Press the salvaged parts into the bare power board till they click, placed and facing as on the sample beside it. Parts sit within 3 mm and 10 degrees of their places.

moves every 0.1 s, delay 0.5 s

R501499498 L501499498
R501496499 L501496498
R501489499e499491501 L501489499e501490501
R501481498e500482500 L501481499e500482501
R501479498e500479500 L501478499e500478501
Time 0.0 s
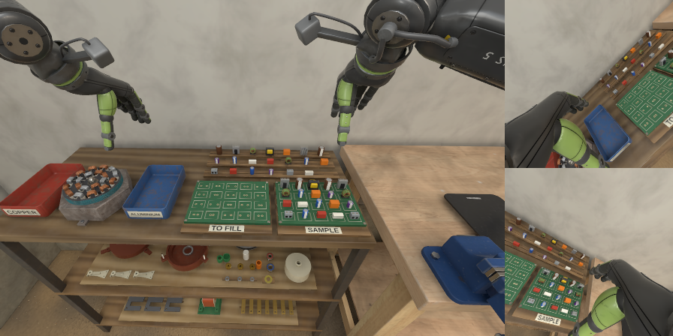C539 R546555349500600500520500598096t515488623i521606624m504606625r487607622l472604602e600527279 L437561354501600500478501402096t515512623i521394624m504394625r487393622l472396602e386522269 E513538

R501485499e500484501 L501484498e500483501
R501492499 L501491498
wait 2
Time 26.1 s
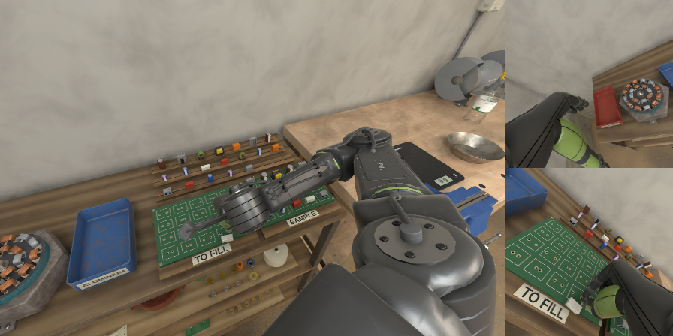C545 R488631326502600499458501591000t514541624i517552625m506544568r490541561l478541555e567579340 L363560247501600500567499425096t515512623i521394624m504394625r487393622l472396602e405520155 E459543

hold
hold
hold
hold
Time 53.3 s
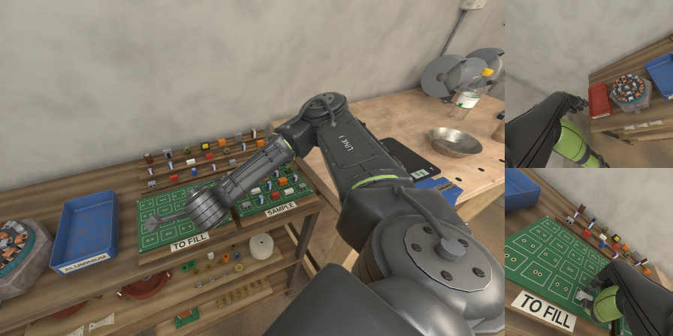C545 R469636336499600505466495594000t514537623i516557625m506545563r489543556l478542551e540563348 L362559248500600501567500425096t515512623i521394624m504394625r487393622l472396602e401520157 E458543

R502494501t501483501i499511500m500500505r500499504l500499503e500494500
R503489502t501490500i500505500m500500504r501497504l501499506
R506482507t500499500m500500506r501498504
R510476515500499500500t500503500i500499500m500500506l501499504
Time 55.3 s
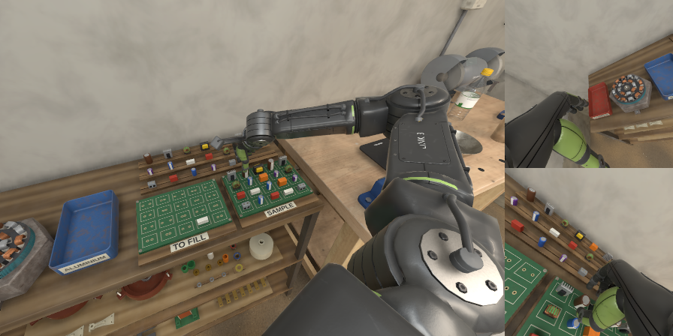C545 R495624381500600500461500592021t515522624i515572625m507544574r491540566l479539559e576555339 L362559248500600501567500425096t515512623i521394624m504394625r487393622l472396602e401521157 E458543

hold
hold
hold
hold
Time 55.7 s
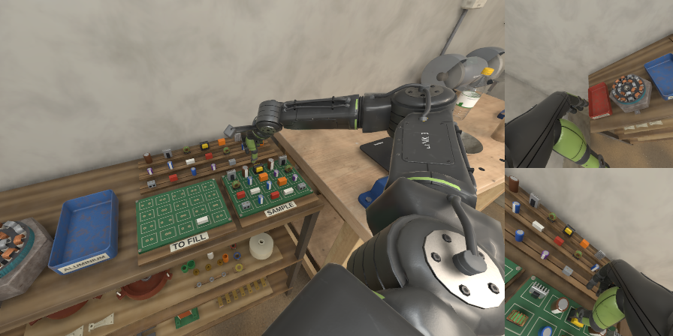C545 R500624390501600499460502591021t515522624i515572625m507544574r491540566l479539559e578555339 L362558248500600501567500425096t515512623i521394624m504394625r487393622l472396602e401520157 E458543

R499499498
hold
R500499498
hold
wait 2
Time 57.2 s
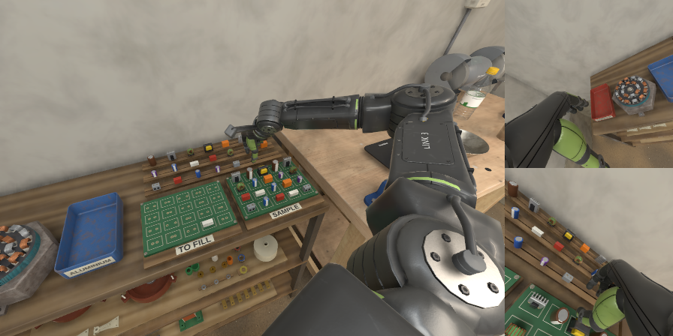C544 R499623392500600499459501591021t515522624i515572625m507544574r491540566l479539559e575555340 L361557248499600501567501425096t515512623i521394624m504394625r487393622l472396602e398520158 E458543

hold
hold
hold
hold
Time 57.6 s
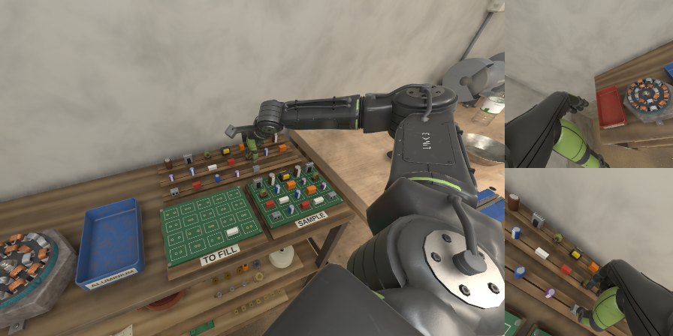C545 R502624390502600499459502591021t515522624i515572625m507544574r491540566l479539559e582555337 L363560247501600500567499425096t515512623i521394624m504394625r487393622l472396602e405520155 E459543

hold
hold
hold
R502499499
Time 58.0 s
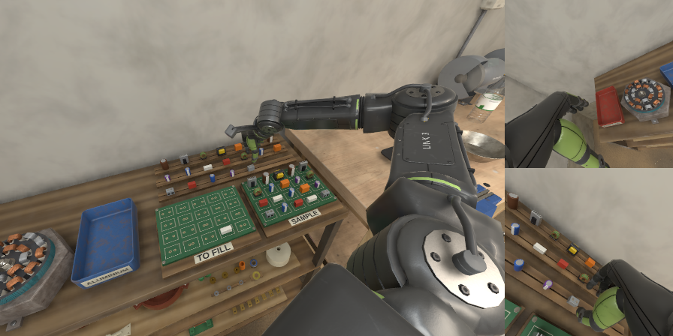C544 R500623391501600499459501591021t515522624i515572625m507544574r491540566l479539559e576555339 L362558248500600501567501425096t515512623i521394624m504394625r487393622l472396602e400520158 E458543

R501500500
R503503500 L499500500
R506507499501500501500
R506512498
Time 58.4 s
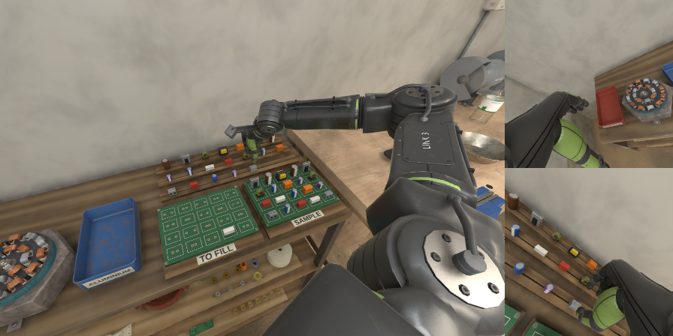C545 R501624391501600499459501591021t515522624i515572625m507544574r491540566l479539559e578555338 L362558247500600501567500425096t515512623i521394624m504394625r487393622l472396602e401520156 E458543

R504514498
R502509499
R501503499
hold
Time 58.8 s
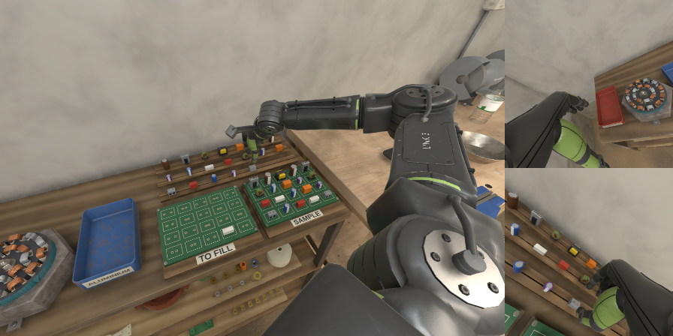C545 R501624391501600499459501591021t515522624i515572625m507544574r491540566l479539559e578556338 L362558248500600501567500425096t515512623i521394624m504394625r487393622l472396602e401520157 E458543

hold
R499505500t500504500i500495500
R498511501
R498515500i500495500
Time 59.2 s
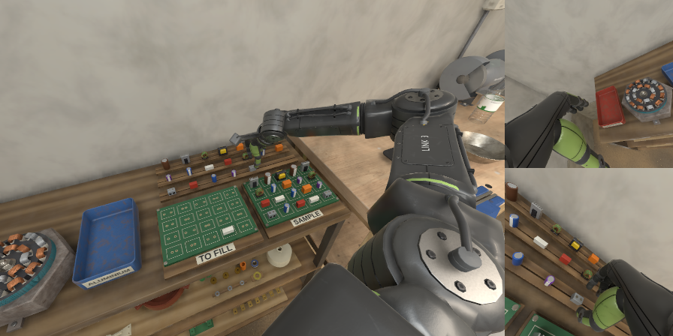C545 R503630391500600500459500591021t515522624i515572625m507544574r491540566l479539559e579557338 L362558248500600501567501425096t515512623i521394624m504394625r487393622l472396602e401520157 E458543

R500514500t499503500i500495500
R501509500i500495500
R500504499t500503500i501495500
Rt500503500i500495500
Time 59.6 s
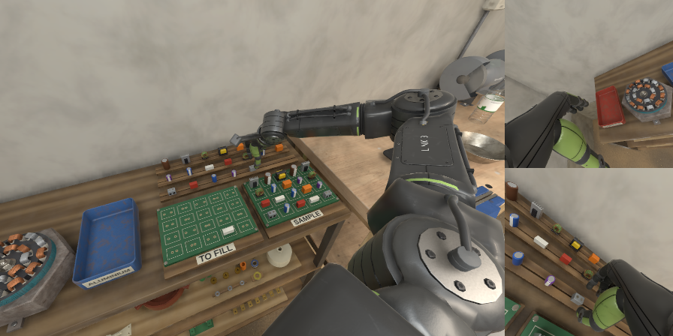C545 R503631391500600500459500591020t515522624i515571625m507544574r491540566l479539559e579557338 L362558248500600501567500425096t515512623i521394624m504394625r487393622l472396602e401520157 E458543

Rt500503500i500495500
R501499499t500503500i500495500
R501498499t500503500i501495500
R501495499t500503501i500499500
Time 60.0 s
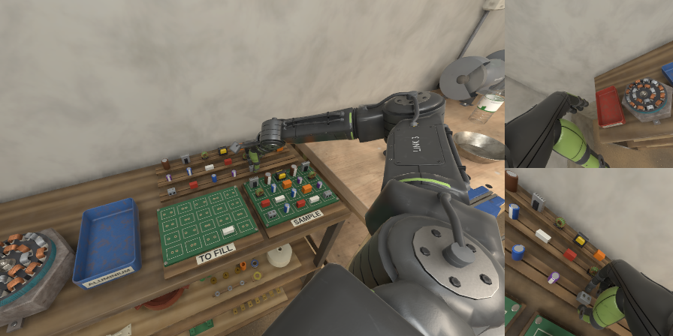C545 R502637391500600500459500591012t515527624i515565625m507544574r491540566l479539559e577559339 L362558248500600501567500425096t515512623i521394624m504394625r487393622l472396602e401520157 E458543

R501490498t500504500
R500481496500496501500t500502499i501495498
R500473493501490501500t501507497i502488496m500500498r499500498l500500499
R500470487500480500500t501512496i503483494m500500497r500500497l501500497
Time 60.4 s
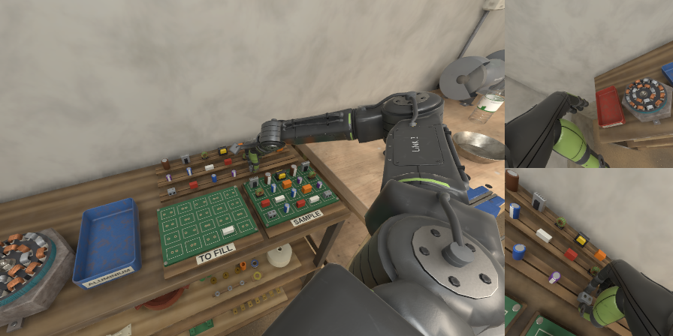C545 R502637391500600500459500591006t515530624i516559626m507544574r491540566l479539559e576559339 L362558248500600501567500425096t515512623i521394624m504394625r487393622l472396602e401520157 E458543

R499471481500471499500t501514496m500500497
R499479477500465499500i502487495m500500497r500500497
R499487475500462500500t502514496m500500497r500500497l500500498
R498494473499460500500m500500497l500500498
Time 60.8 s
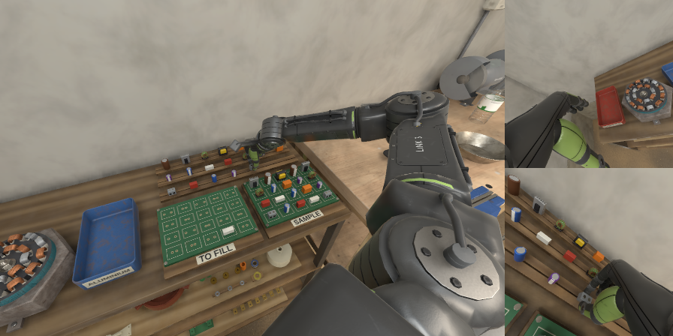C545 R502634391500600500459500591004t515532625i516559626m507544574r491540566l479539559e578558338 L362558248500600501567500425096t515512623i521394624m504394625r487393622l472396602e401520157 E458543

R498497472499459500500m500500497r500500497l500500498
R498499471500457499500m500500497r500500497l500501498e497499501
R499500470500455499500e491498505
R498500468499452500500m500500497r500501498l500501498e485498510
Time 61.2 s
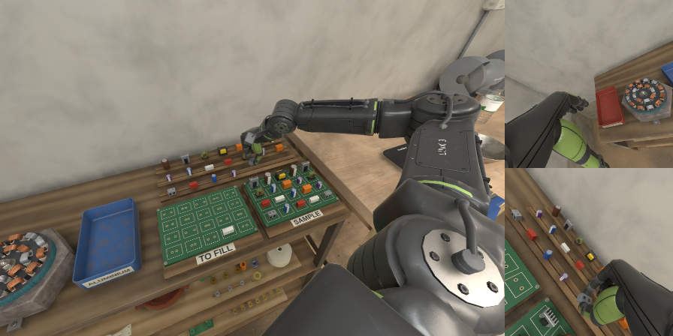C545 R502622384500600500426500567003t515531624i516555625m507544571r491540563l479539556e586557334 L362558248500600501567500425096t515512623i521394624m504394625r487393622l472396602e401520157 E458543

R497500467499451500500e482498512
R497500467500451500500e478497513
R498500468500452499500m500501498r499501499l500501499
R498500468499452499500
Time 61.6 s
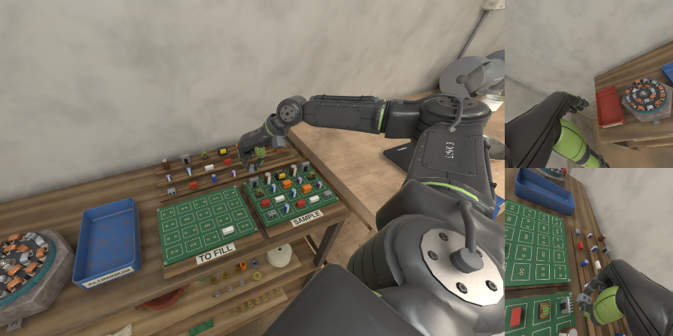C545 R501620372500600500401500513003t515531624i516555625m507544567r491540559l479539554e587557333 L362558248500600501567500425096t515512623i521394624m504394625r487393622l472396602e401520157 E458543

R498500467499452499500
R498504467500452499500i502488496r500501499
R498509468500452499500e467500512
R498514470500455500500e465500511
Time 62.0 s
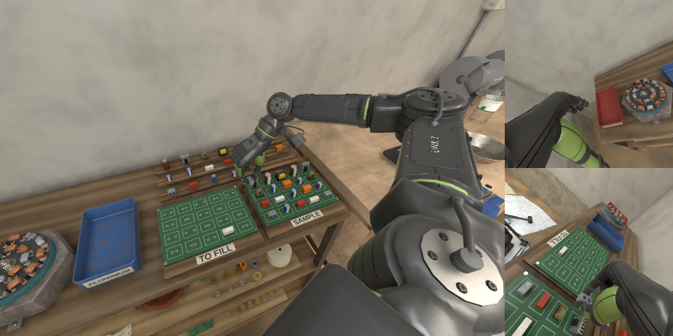C545 R500620358499600501416500445003t515531624i516555625m507544564r491541558l479540552e580556337 L362558248500600501567500425096t515512623i521394624m504394625r487393622l472396602e401520157 E458543

R498517474500461500500e469503509
R499517479500469500500e475504505
R500512486500479500500
R501507492500488500500
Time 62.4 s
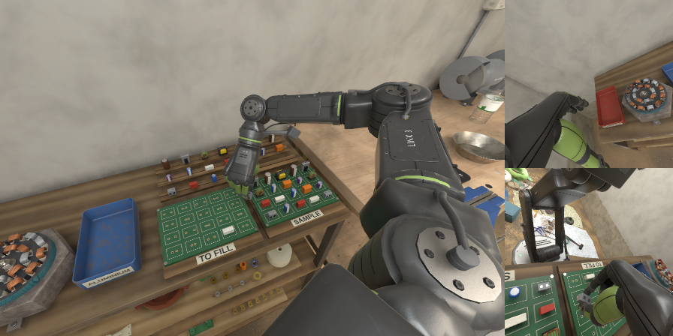C545 R499621345500600501472500404004t515532624i516555625m507545563r490542557l478541551e569556343 L362558248500600501567500425096t515512623i521394624m504394625r487393622l472396602e401520157 E458543

R501502496
hold
hold
hold
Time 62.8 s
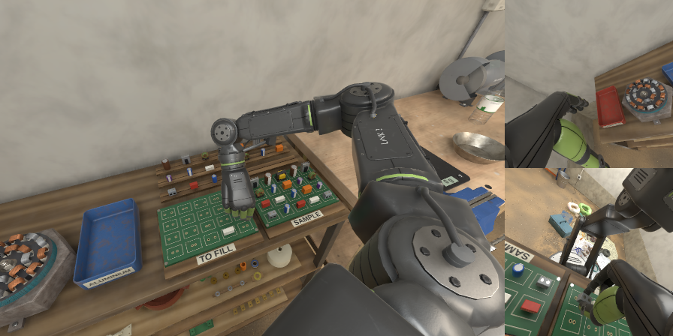C545 R498628334499600500530501405003t515532624i516556626m507545563r490542556l478541551e556557346 L362559248500600501567501425096t515512623i521394624m504394625r487393622l472396602e401521157 E458543

hold
hold
R501499501
hold
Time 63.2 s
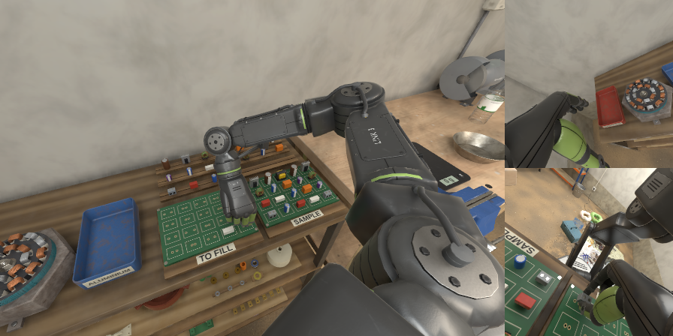C545 R498630332499600500541501409003t515532624i516556626m507545563r490542556l478541551e554558347 L362558248500600501567500425096t515512623i521394624m504394625r487393622l472396602e401520157 E458543

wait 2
R501503500499501501500
R501506500498503501500
R502505500499503501500
R501503500
R501503500
R501503499
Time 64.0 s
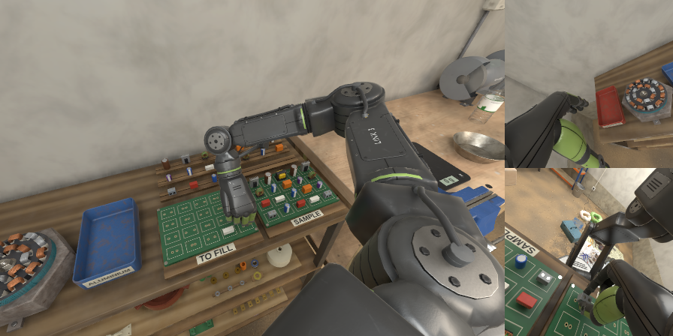C545 R498630332499600500540500408003t515532624i516556626m507545563r490542556l478541551e554558347 L362558248500600501567500425096t515512623i521394624m504394625r487393622l472396602e401520157 E458543

R501502499
hold
hold
hold
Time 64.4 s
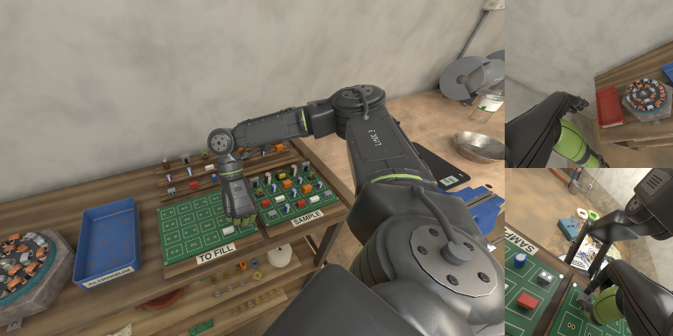C545 R498632332498600499537500407003t515532624i516556626m507545563r490542556l478541551e554559347 L362558248500600501567500425096t515512623i521394624m504394625r487393622l472396602e401520157 E458543

R501500500t504522491i504478490m500500501
R501501500500500501500t506533484i507468482r500501500
R500504499t506533484i507467481
R501506499t505533484i507466480
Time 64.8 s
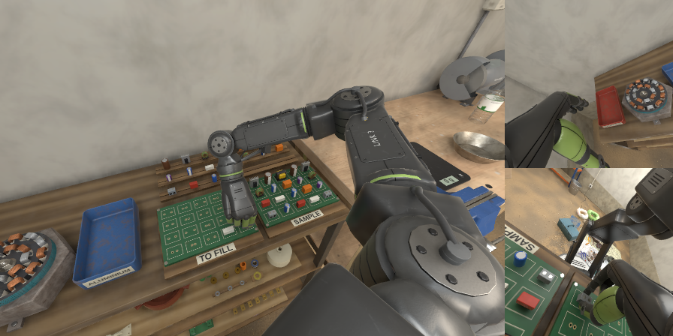C545 R498634332498600499537500407003t515532624i516556626m507545563r490542556l478541551e554560347 L362558248500600501567500425096t515512623i521394624m504394625r487393622l472396602e401520157 E458543

R501508499i507466481m500500499
R501510500
R501512500t504533485i508465480
R501514500
R501514500
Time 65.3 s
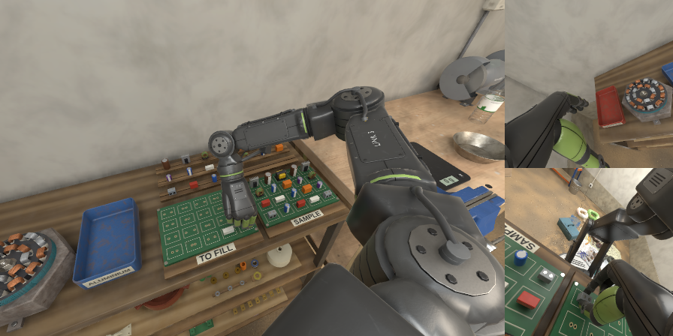C545 R498634332497600499537500407002t516533623i516556625m507545564r490543556l478541551e554560347 L362558248500600501567500425096t515512623i521394624m504394625r487393622l472396602e401520157 E458543

R501513500
R501507500
R501501500
R501498500
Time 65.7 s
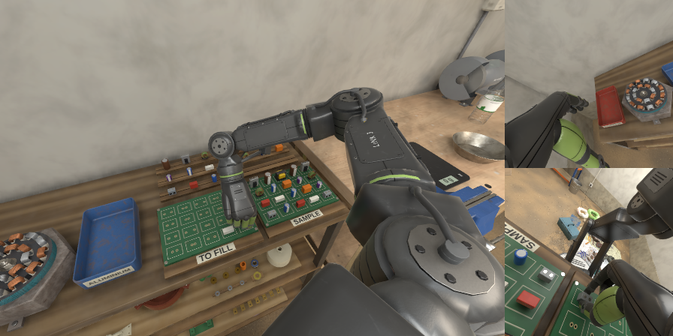C544 R498635333497600499537500407002t516533623i516555625m507545563r490543556l478541551e554561347 L362558248500600501567501425096t515512623i521394624m504394625r487393622l472396602e401520158 E458543

R501496500
hold
hold
hold
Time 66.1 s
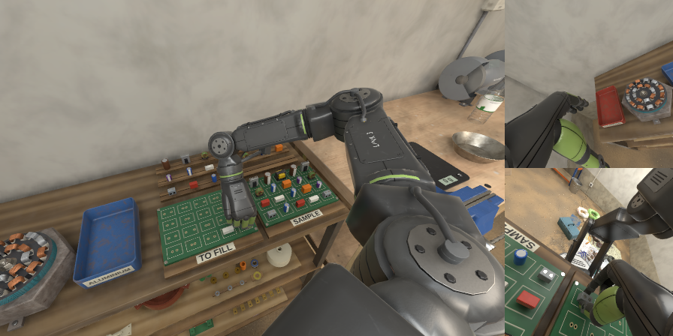C544 R498635333497600499537500407002t516533623i516555625m507545563r490543556l478541551e554561347 L362558248500600501567501425096t515512623i521394624m504394625r487393622l472396602e401520158 E458543

hold
R500498501500499501500t503526489i506473486
R500499502499498501500t501509498i502490497
Rt500499500i500501500
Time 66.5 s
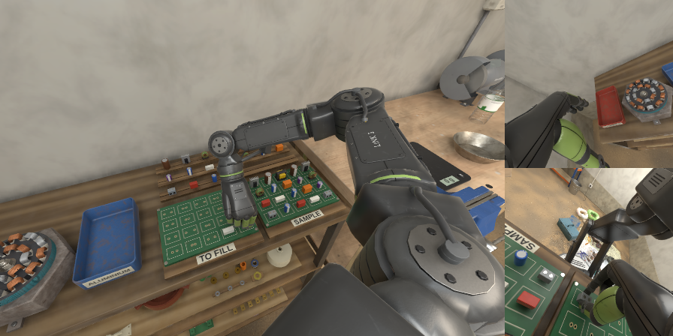C545 R498634332498600498537499407002t515533624i516555626m507545563r490543556l478541551e555560346 L362558248500600501567500425096t515512623i521394624m504394625r487393622l472396602e401520157 E458543

Rt500496500i500503500
R500500501t500495500i499504499
R500499501t500486500i499516498m500499505r500499502l500499501
R500495500500501500500t500491500i499517498m500499504r500498506l501498505
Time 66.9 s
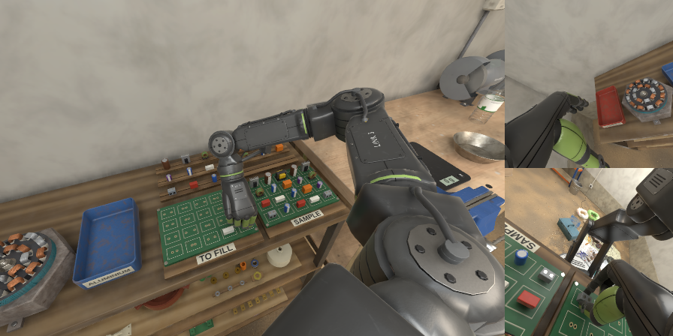C545 R498634332497600498538499408002t515533624i516556626m507545563r490543556l478541551e555560347 L362558248500600501567500425096t515512623i521394624m504394625r487393622l472396602e401520157 E458543

R501490501500503500500t500494500i500512499m500499507r500499505l500499504e502493500
R501483507500509500500i500502500m499500506r500499503l500499503
R500477515500516500500i500497501m499500506r500500502l500500502
R499479526500526500500m500500504r500500502
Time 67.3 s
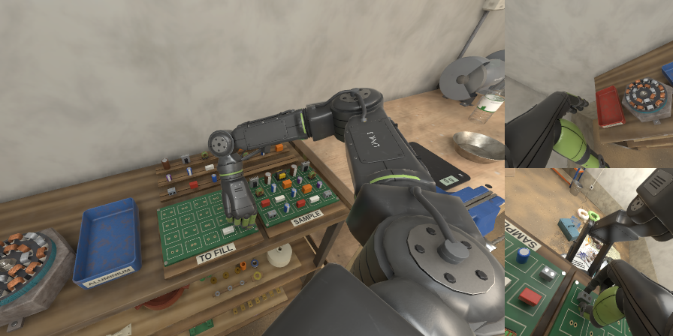C545 R498634333497600498539499408009t515529624i516561626m507545563r490543556l478541551e554561347 L362558248500600501567500425096t515512623i521394624m504394625r487393622l472396602e401520157 E458543

R498484534500535499500m500500502r500500502l501500502
R498491540500541499500r500500502e514499496
R497496543500544499500m500500501r500500502l500500502e515498495
R497499544501545500500e513499496
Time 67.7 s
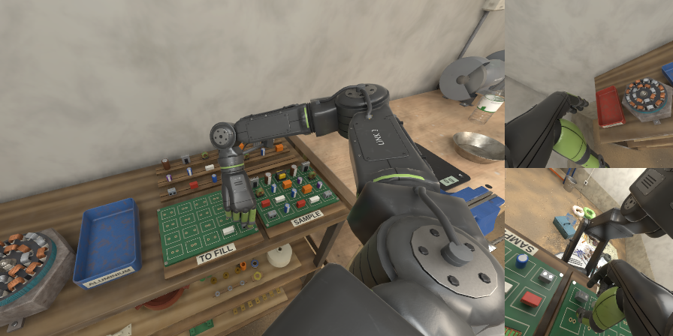C545 R498629335497600498530499405023t515521624i515574625m506544571r490541562l478540556e556558346 L362559248500600501567500425096t515512623i521394624m504394625r487393622l472396602e401520157 E458543

R497500543501545500500r500499501
R497500543500545499500r500499501
R497500543500545499500
R496499543501545500500e507498497
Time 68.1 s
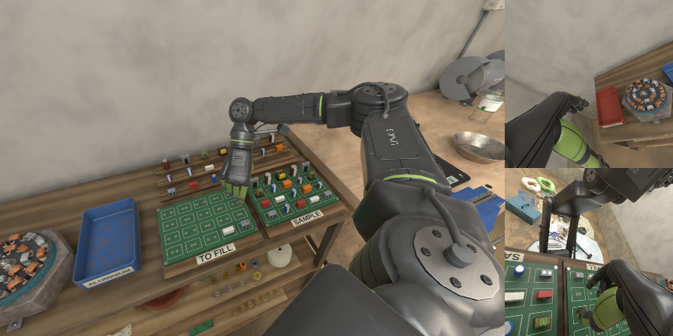C545 R496623351497600499477499403022t515521624i515573625m506544574r490541564l479539558e562557345 L362558248500600501567500425096t515512623i521394624m504394625r487393622l472396602e401520157 E458543

R496499543502545500500e506496497
R496499543501545500500e501493499
R496500543501545500500
R495498543501545500500
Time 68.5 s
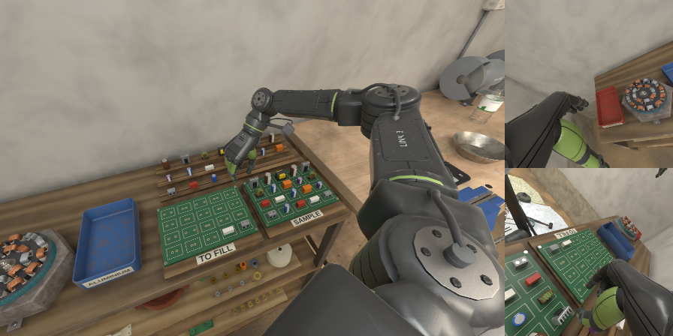C545 R494623370499600500421499439022t515521624i515573625m506543574r490540566l478540559e567557343 L362558248500600501567500425096t515512623i521394624m504394625r487393622l472396602e401520157 E458543

R495501542501545500500
R495504542501544500500e473486508
R495508540501542500500
R495511536502538500500e462495509
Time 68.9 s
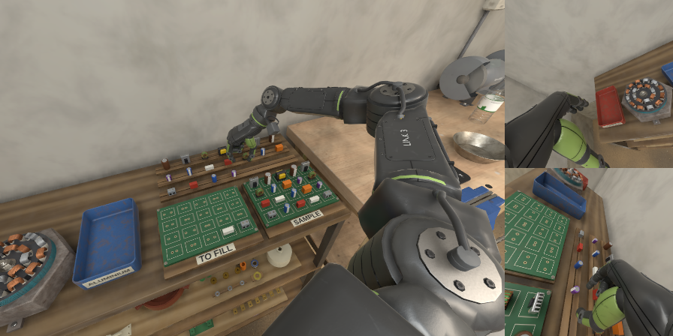C545 R492624389500600500400500502022t515521624i515573625m506543574r490540566l478540559e569556343 L362559248500600501567500425096t515512623i521394624m504394625r487393622l472396602e401521157 E458543

R496515531502533500500e466508507
R497514522501523499500e475515504
R499510512501514499500e484514503
R500505505501507499500
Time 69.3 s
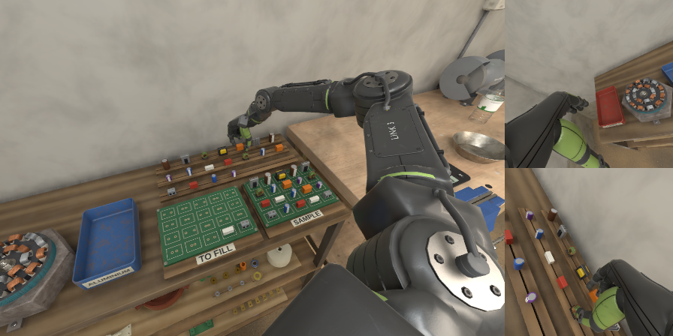C545 R490625408500600499422501563022t515521624i515573625m506543574r490540566l478540559e562552344 L362558248500600501567500425096t515512623i521394624m504394625r487393622l472396602e401520157 E458543

hold
hold
hold
hold
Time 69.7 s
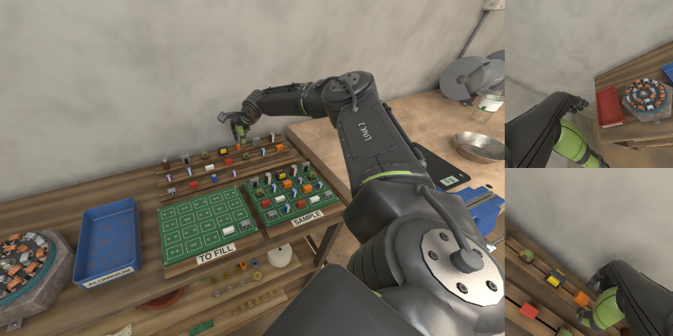C545 R489631420500600499455501589022t515521624i515573625m506543574r490540566l478540559e550554347 L362558248500600501567500425096t515512623i521394624m504394625r487393622l472396602e401521156 E458543

hold
hold
R500500498
hold
hold
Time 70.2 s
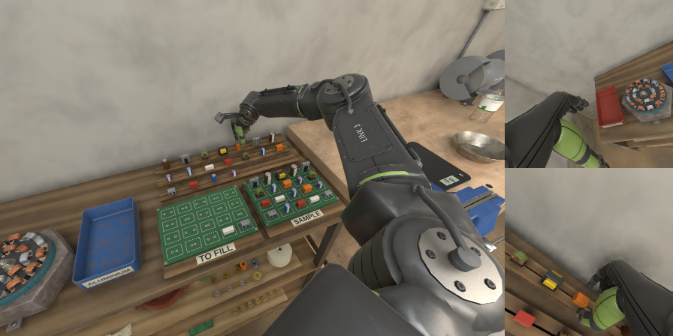C545 R489631421501600500459500591022t515521624i515573625m506543574r490540566l478540559e547555347 L362558248500600501567500425096t515512623i521394624m504394625r487393622l472396602e401520157 E458543

hold
R501502500500501501500t500504501i500495500
R502506500
R502508500t500504500i500495500e501509500
R502507499t500505500i500495500e500509500
R502504499t500505500i500495500e500507500
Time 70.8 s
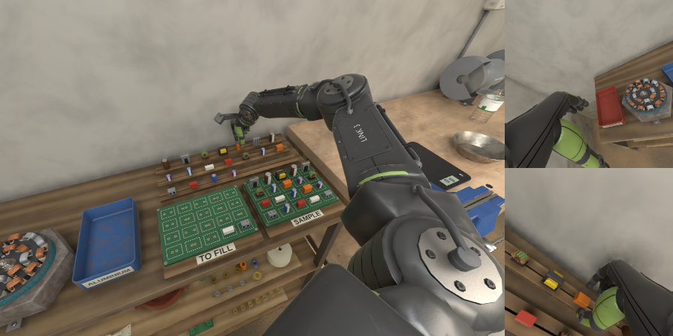C545 R489632421501600500459500591022t515521624i515573625m506543574r490540566l478540559e547555347 L362558248500600501567500425096t515512623i521394624m504394625r487393622l472396602e401520157 E458543

R501501499i500495500
R501500499t499505500i500495500
Rt499505500i500495500
Rt500505500i501494500
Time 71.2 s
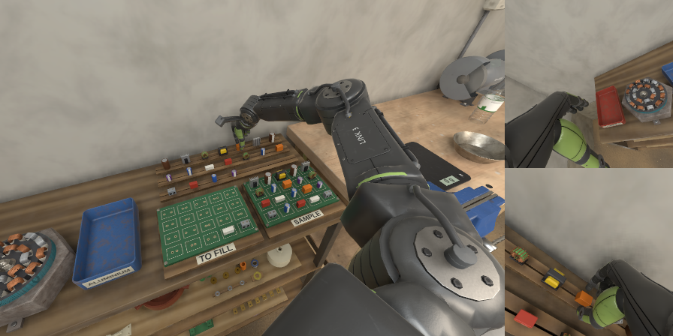C545 R489635421500600500459500591016t515525624i515568625m506543574r490540566l478540559e547557347 L362558248500600501567500425096t515512623i521394624m504394625r487393622l472396602e401520157 E458543

R500498499t500505500i500499500
R500495499t501503499i501495499
R500490498t501508497i502490496m500500498r500500498l501500499
R499481494t501513495i502484494m500500497r500500497l501500497
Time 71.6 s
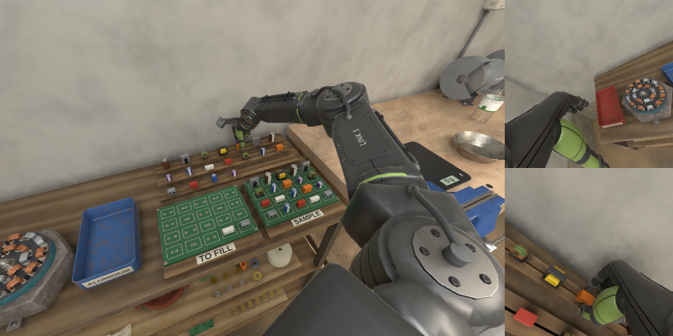C545 R489636421500600500459500591007t515530625i515562626m506544574r490540566l478540559e548559347 L362558247500600501567500425096t515512623i521394624m504394625r487393622l472396602e401520157 E458543

R497475488t501515495i502485494m500500497
R494477477i502487495m500500497r500500497
R492482466m500500497r500500497l500500498e518490497
R488489456m500500497l500500498
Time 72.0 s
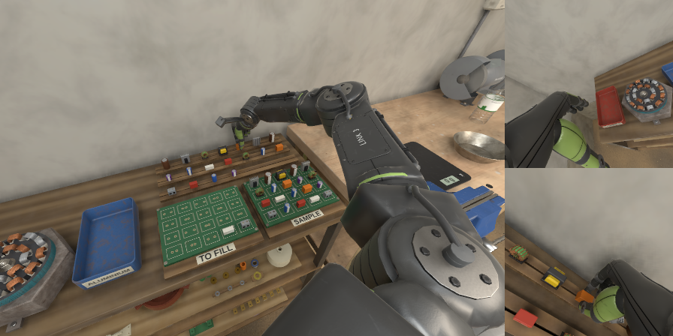C545 R489635421500600500459500591004t515533625i516561626m506544574r490540566l478540559e548558347 L362558248500600501567500425096t515512623i521394624m504394625r487393622l472396602e401520156 E458543

R486495450500500501500m500500497r500500497l500501498
R485499447
R485499446m500500497r500501497l500501498
R484499445e498495500
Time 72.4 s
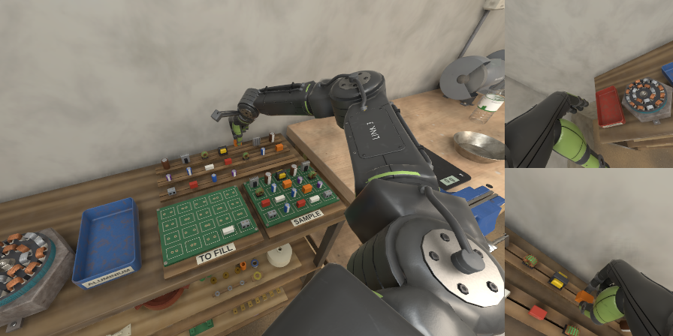C545 R487626414500600500459500591003t515533624i516559625m506544571r490540562l479540556e553553346 L362558247500600501567500425096t515512623i521394624m504394625r487393622l472396602e401520157 E458543

R484499445t502515495m500500497l500501498
R484499445m500500497r499501499l500501498
R485500446
R485501446
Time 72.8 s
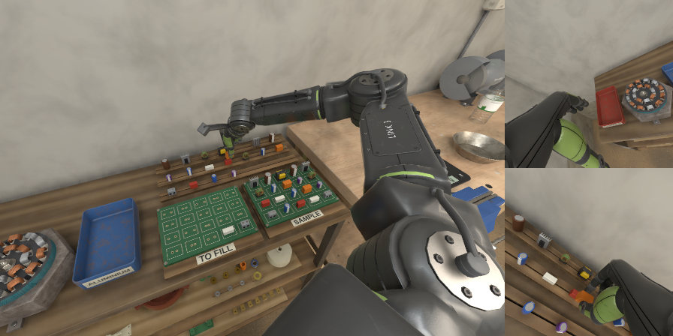C545 R481625393499600500459499591003t515533624i516559625m507544567r491540559l479541554e560551345 L362558248500600501567500425096t515512623i521394624m504394625r487393622l472396602e401520157 E458543

R485503447t502514496m500501499r500501499e475499504
R487507453e473500504
R490511461e474505503
R493510473499500501500e482507502
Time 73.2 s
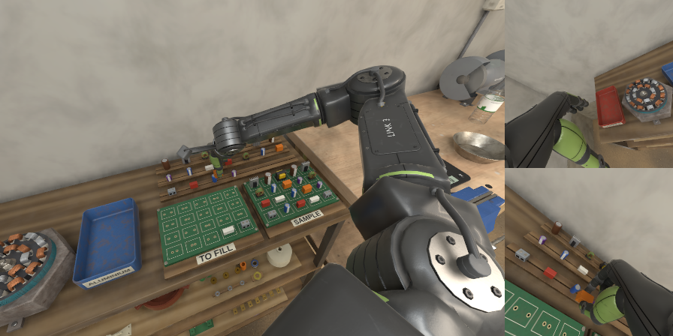C545 R475625369499600500459499591003t515533624i516559625m507544564r490541557l478542551e559550345 L362558248500600501567500425096t515512623i521394624m504394625r487393622l472396602e401520157 E458543

R496508484e488506501
R499503493e492500500
R501501497e497500500
hold
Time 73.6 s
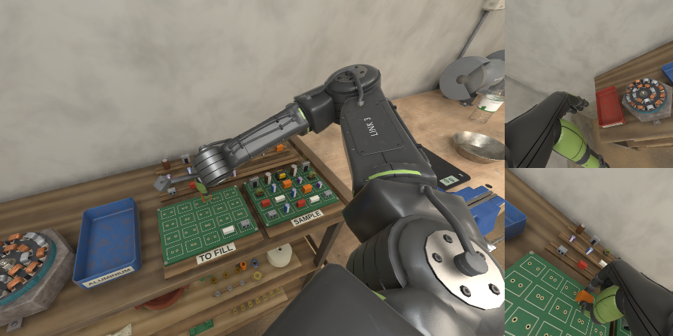C545 R469627348500600500459500591004t515533624i516559625m507545563r490542556l478542551e549551347 L362558248500600501567500425096t515512623i521394624m504394625r487393622l472396602e401520157 E458543

hold
hold
hold
R501499501
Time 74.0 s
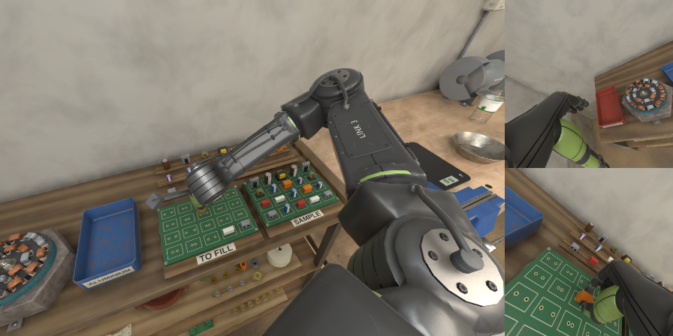C545 R468630342499600500460500592004t515533624i516559625m507545563r490542556l478542551e543552347 L362559248500600501567500425096t515512623i521394624m504394625r487393622l472396602e401520157 E458543

hold
hold
R502499500
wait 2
R501502500500502499500
